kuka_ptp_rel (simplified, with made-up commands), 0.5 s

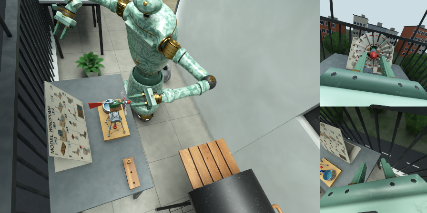R joints 111 60 -76 118 -136 87 21, 599 -233 318, 69 18 -70, 25 -97 0, 43. L joints 132 104 -122 124 9 5 -110, 540 377 305, 90 -44 0, -44 -90 0, 38. Torso joints 196. Base. Camera 929 761 1144, -49 -27 -83, -71 68 20

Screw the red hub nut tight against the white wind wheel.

R: PTP_REL {A1 -0.06, A2 -0.07, A3 -0.03, A4 -0.17, A5 0.01, A6 -0.08, A7 -0.05}
L: PTP_REL {A1 -17.96, A2 15.80, A3 16.04, A4 4.17, A5 -8.91, A6 14.92, A7 1.34}
